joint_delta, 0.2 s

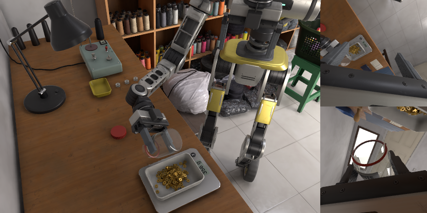R joints 24 18 2 76 85 -54 -103, 617 -211 157, 72 67 -17, -63 54 -56, 66. L joints 114 2 -84 76 -68 102 -102, 399 -58 388, 0 0 -100, 0 100 0, 110. Torso joints 415. Camera 1031 -75 742, -68 -23 -69, -33 94 1

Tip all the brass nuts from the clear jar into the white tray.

R506541487512466488482493
